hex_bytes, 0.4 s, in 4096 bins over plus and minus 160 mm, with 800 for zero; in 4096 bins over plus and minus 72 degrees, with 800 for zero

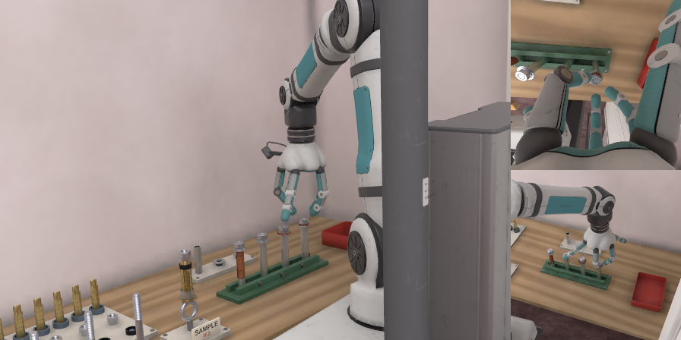R 87 381 1387, 0 100 0, 100 0 -8, 32, tips 0 -24 147, 113 -36 129, 14 20 146, -14 19 147, -113 -37 129. Camera 1337, -1 20 98, 100 5 0

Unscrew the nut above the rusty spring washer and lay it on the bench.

7FA7F88CB80280D809CC2800800800800800800800800800800800800800800800
